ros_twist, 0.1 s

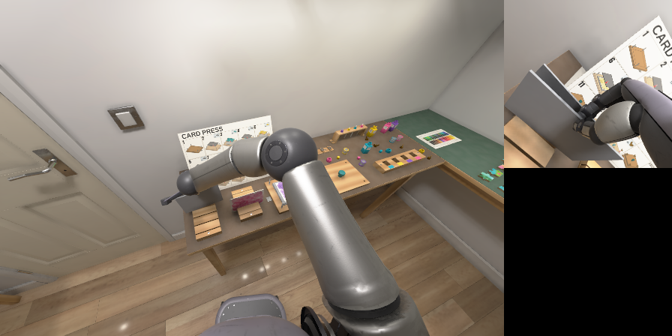R 504 172 951, 0 0 -100, 97 26 0, 0, tips 11 33 104, 16 43 105, 6 43 104, -8 34 48. Base. Head -5 49. Camera 130 -7 1496, 66 -6 -75, -9 -100 0

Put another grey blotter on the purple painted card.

twist: {linear: {x: 0.003, y: 0.007, z: 0.233}, angular: {x: 0.00, y: 0.00, z: 0.00}}
gripper: {position: 0.000}
thumb: {thumb_x: 0.000, thumb_y: 0.000, thumb_z: 0.000}
index: {index_x: 0.000, index_y: 0.000, index_z: 0.000}
middle: {middle_x: 0.000, middle_y: 0.000, middle_z: 0.000}
ring: {ring_x: 0.000, ring_y: 0.000, ring_z: 0.000}
cmd_vel: {linear: {x: 0.000, y: 0.000}, angular: {z: 0.00}}
head: {pan: 0.00, tilt: 0.00}
